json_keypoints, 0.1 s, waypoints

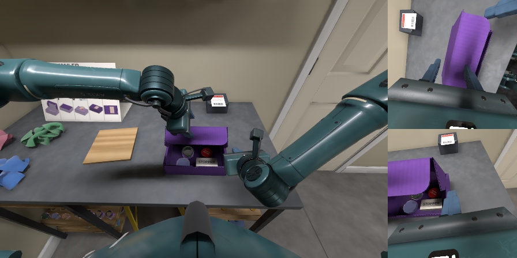R 420 -134 133, 83 0 -55, 7 -99 11, 0. L 461 18 210, 44 -27 -86, -89 0 -45, 55. Base. Head 1 43. Camera 112 2 519, 73 1 -68, 2 -100 0
{"right": {"points": [320.2, -134.0, 199.7, 419.3, -123.8, 132.1, 420.8, -143.7, 134.3]}, "left": {"points": [408.5, 51.0, 312.5, 427.1, 17.8, 192.6, 494.4, 18.2, 226.7]}, "base": [0.0, 0.0, 0.000], "head": [0.017, 0.750]}

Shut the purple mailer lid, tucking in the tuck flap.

{"right": {"points": [359.8, -165.6, 226.0, 432.2, -148.8, 131.2, 440.6, -166.1, 136.8]}, "left": {"points": [405.4, 50.4, 306.7, 422.7, 17.7, 186.5, 490.5, 18.1, 219.9]}, "base": [-0.1, 0.0, 0.000], "head": [0.015, 0.747]}
